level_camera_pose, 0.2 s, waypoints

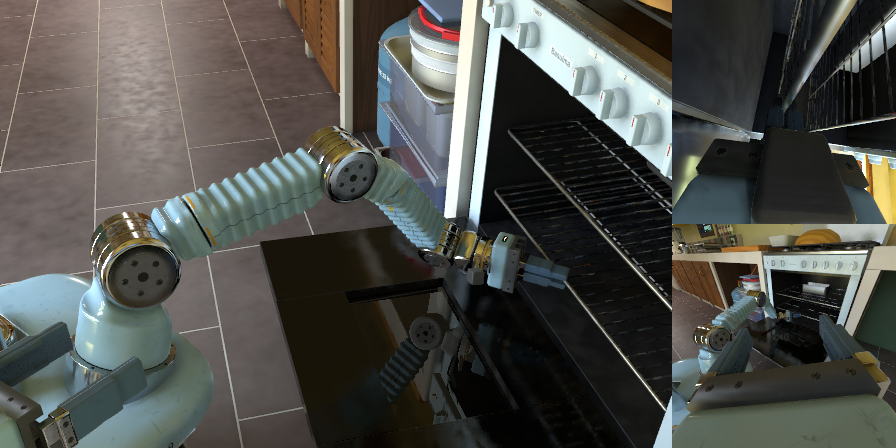R -215 467 466, 60 7 79, 79 -16 -59, 94. L 389 850 1041, 90 1 -44, 2 -100 0, 8. Camera 1266, -1 57 82, 100 1 0
R446617366560507579579484441094 L597712510590501456502400500008

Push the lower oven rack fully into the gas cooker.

L601712512590504457503400499000
